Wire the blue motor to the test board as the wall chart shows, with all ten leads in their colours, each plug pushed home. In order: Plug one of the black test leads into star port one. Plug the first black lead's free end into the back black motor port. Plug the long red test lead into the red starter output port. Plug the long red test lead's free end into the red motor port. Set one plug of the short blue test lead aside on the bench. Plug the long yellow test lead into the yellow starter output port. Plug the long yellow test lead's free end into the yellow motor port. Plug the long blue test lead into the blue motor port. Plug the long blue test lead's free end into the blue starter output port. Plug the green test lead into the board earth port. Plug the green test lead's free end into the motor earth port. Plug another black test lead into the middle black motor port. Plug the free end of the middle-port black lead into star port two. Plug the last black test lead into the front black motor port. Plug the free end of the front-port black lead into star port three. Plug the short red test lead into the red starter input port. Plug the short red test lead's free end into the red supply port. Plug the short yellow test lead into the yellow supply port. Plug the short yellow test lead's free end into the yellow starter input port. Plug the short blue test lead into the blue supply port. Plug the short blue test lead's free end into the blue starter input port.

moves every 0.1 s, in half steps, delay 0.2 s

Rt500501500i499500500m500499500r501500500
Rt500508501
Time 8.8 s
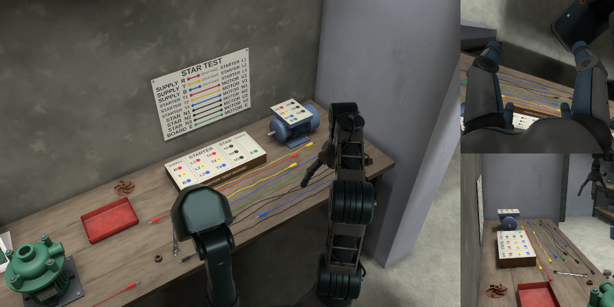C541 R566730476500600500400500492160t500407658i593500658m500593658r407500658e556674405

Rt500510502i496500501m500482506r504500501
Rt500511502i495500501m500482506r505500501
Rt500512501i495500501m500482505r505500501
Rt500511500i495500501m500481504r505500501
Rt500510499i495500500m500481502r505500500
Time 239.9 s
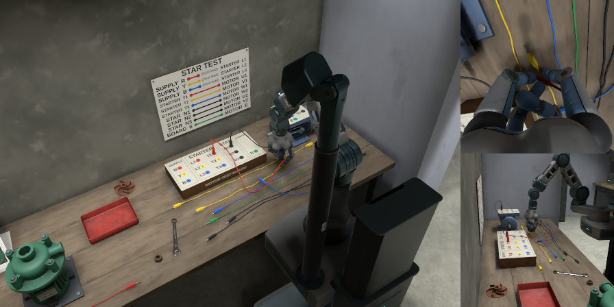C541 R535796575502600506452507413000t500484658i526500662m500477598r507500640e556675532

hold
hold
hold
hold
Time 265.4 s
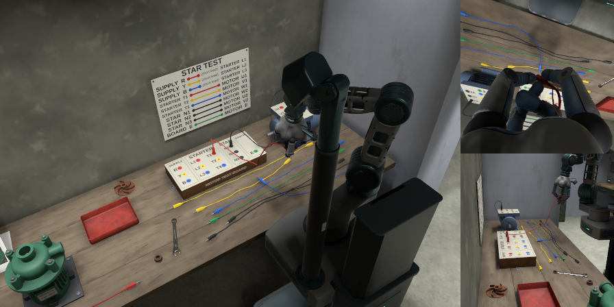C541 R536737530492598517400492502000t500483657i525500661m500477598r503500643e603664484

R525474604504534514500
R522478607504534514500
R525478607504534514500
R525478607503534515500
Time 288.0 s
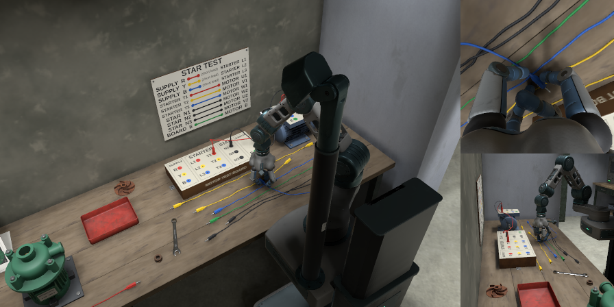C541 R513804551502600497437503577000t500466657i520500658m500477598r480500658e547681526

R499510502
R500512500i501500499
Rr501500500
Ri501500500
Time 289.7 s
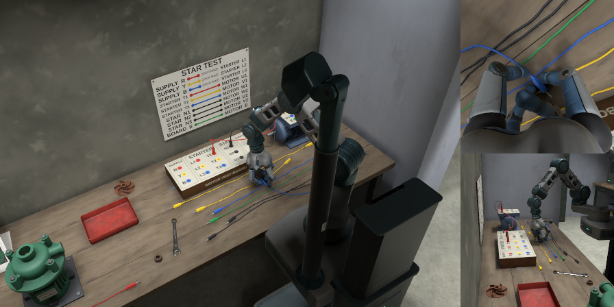C541 R514804550513598484438520576000t500465657i519500655m500477598r482500655e541685531

Ri493500500r507500500
Ri493500500r515500492
Ri493500500
Ri493500500r510500493
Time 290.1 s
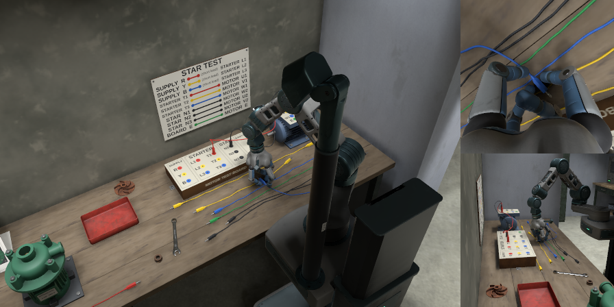C541 R514804550513598484438520576000t500465657i519500656m500477598r482500656e541685531

Ri493500500r507500496
Ri493500500r507500495
Ri493500500r509500494
Ri494500500r510500493
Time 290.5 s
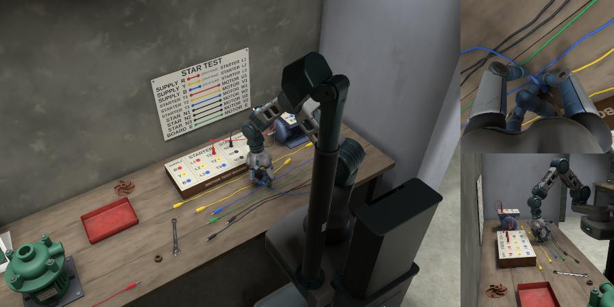C541 R513804550512598484437520575000t500465657i515500657m500477598r493500649e541685531

Ri495500500r511500492
Ri497500499
Ri498500498
Ri500500498
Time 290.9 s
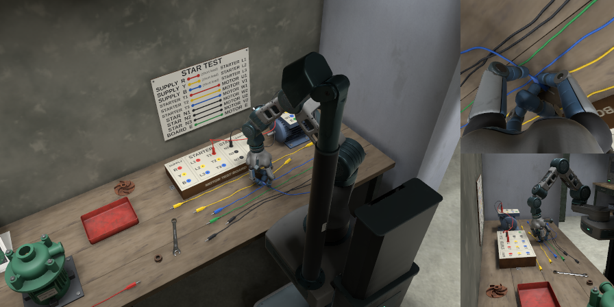C541 R514804550512598484437520575000t500465657i515500659m500477598r496500646e542685531

Ri500500498
Ri502500498r496500504
Ri503500499r489500504
Ri503500501r489500505
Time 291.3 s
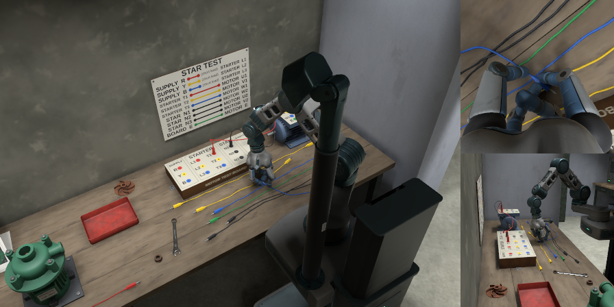C541 R514804550512598484438521576000t500465657i518500657m500477598r499500644e542685532

Ri502500502r490500503
Ri497500501r489500503
Ri494500500r489500503
Ri493500500r493500502
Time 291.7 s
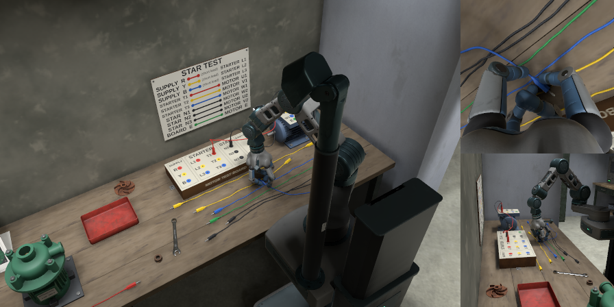C541 R514804550512598484438521575000t500465657i517500655m500477598r487500649e541685532

Ri493500500
Ri498500501
Ri505500503
Ri513500506
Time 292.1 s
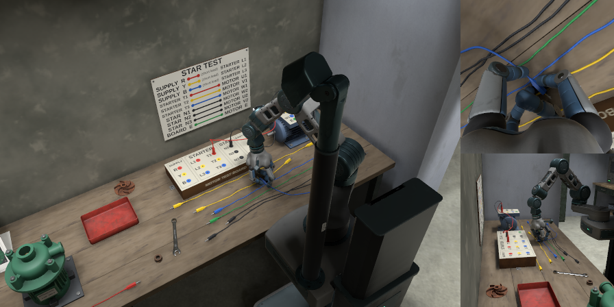C541 R514805550513598484438521575000t500465657i510500655m500477598r479500652e541685532

Ri517500506
Ri517500506
R501506498i517500506
R500498500503498503500i517500506
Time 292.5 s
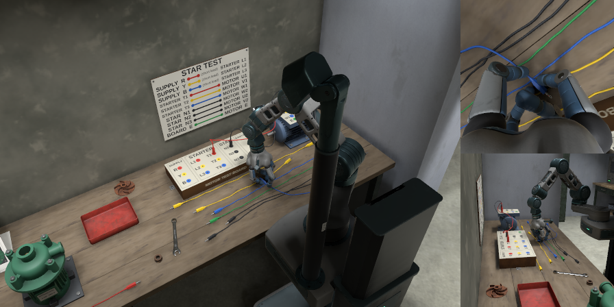C541 R514804550513598484438521576000t500465657i513500656m500477598r479500652e541685532

R500490503506496505500i517500506
R501484506510496506500i516500505
R502482507510496506500i506500502r500500501
Ri494500498r502500502
